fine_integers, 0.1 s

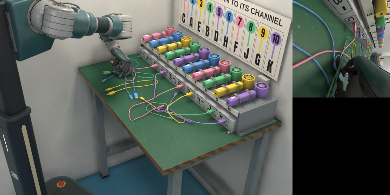R 492 -17 3, -49 -16 -86, 43 -90 -8, 4, tips 18 34 106, 18 61 108, 7 45 62, -10 43 56, -22 42 51. Base. Camera -606 -1108 892, 64 54 -55, 64 -76 0
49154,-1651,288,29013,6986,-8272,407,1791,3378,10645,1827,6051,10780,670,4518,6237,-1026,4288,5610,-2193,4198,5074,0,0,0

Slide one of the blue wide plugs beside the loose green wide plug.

49637,-1498,213,28784,7879,-7847,0,1890,4295,10217,2001,5226,10322,672,4526,6239,-1062,4236,5613,-2124,4125,5097,-2,0,1
